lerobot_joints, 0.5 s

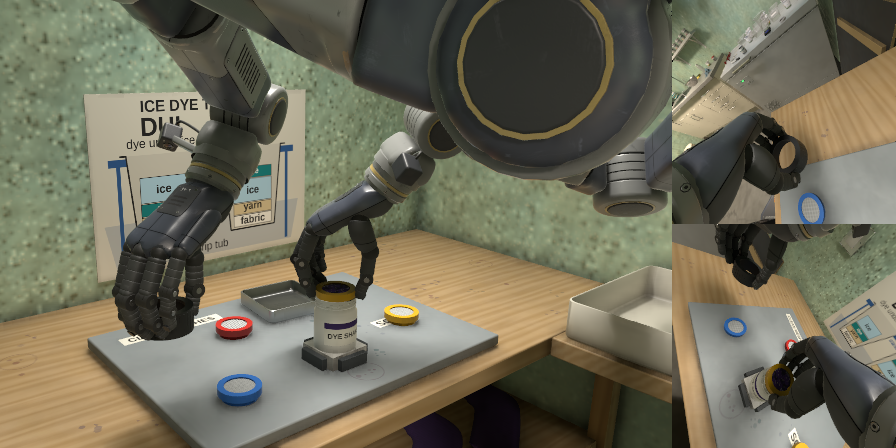R joints 28 60 -80 99 46 -69 25, 486 8 114, 0 0 -100, 75 66 0, 44, tips 15 17 124, 21 76 125, 4 75 125, -12 70 122, -28 72 109. L joints 20 105 -123 79 98 -96 155, 494 233 132, 0 0 -100, 24 -97 0, 52, tips 15 -14 125, 21 -81 126, 4 -80 126, -12 -74 122, -28 -76 109. Torso joints 616. Base. Camera -96 501 398, 74 -62 -26, -64 -77 2
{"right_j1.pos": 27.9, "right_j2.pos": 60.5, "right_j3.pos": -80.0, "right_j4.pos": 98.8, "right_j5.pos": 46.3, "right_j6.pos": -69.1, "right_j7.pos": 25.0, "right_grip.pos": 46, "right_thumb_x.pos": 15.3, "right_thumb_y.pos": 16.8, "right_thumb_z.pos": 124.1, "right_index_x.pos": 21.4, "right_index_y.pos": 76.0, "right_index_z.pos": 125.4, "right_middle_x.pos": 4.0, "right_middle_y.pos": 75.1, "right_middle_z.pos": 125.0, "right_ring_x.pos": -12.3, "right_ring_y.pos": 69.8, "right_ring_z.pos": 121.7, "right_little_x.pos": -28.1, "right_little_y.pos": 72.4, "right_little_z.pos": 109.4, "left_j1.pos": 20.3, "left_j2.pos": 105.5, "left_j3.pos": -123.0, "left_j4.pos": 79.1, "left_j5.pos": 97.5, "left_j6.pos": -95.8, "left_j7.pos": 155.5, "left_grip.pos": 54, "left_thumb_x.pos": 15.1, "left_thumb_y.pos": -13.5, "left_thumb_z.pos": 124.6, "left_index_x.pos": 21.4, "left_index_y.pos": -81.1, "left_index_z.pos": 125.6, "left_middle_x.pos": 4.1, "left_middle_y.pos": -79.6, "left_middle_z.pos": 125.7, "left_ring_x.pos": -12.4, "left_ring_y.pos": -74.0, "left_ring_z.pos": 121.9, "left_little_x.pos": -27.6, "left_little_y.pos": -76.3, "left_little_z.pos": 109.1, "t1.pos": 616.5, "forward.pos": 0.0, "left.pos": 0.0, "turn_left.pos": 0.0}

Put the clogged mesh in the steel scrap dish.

{"right_j1.pos": 27.3, "right_j2.pos": 63.3, "right_j3.pos": -78.4, "right_j4.pos": 97.9, "right_j5.pos": 49.3, "right_j6.pos": -69.9, "right_j7.pos": 24.4, "right_grip.pos": 30, "right_thumb_x.pos": 16.1, "right_thumb_y.pos": 28.9, "right_thumb_z.pos": 122.3, "right_index_x.pos": 20.7, "right_index_y.pos": 66.5, "right_index_z.pos": 124.3, "right_middle_x.pos": 4.1, "right_middle_y.pos": 70.5, "right_middle_z.pos": 124.0, "right_ring_x.pos": -12.4, "right_ring_y.pos": 68.3, "right_ring_z.pos": 121.7, "right_little_x.pos": -28.0, "right_little_y.pos": 70.8, "right_little_z.pos": 109.4, "left_j1.pos": 20.3, "left_j2.pos": 105.5, "left_j3.pos": -123.0, "left_j4.pos": 79.1, "left_j5.pos": 97.5, "left_j6.pos": -95.8, "left_j7.pos": 155.4, "left_grip.pos": 38, "left_thumb_x.pos": 15.9, "left_thumb_y.pos": -30.5, "left_thumb_z.pos": 122.7, "left_index_x.pos": 20.4, "left_index_y.pos": -70.6, "left_index_z.pos": 124.5, "left_middle_x.pos": 4.6, "left_middle_y.pos": -73.1, "left_middle_z.pos": 124.5, "left_ring_x.pos": -12.4, "left_ring_y.pos": -74.4, "left_ring_z.pos": 121.8, "left_little_x.pos": -27.5, "left_little_y.pos": -76.1, "left_little_z.pos": 109.1, "t1.pos": 616.4, "forward.pos": 0.0, "left.pos": 0.0, "turn_left.pos": 0.0}
